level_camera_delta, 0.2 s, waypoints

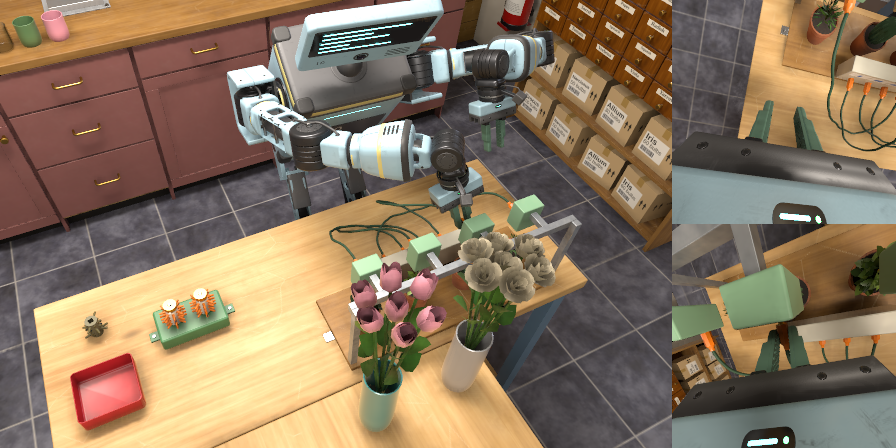R 319 982 844, 32 94 -13, -88 24 -42, 14. L 433 960 1089, 19 90 -39, -90 1 -43, 30. Base. Camera 1172, 2 76 65, 100 -2 0

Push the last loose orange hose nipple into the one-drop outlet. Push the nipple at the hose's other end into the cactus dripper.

R504500491499501499486 L500500500 B500500500
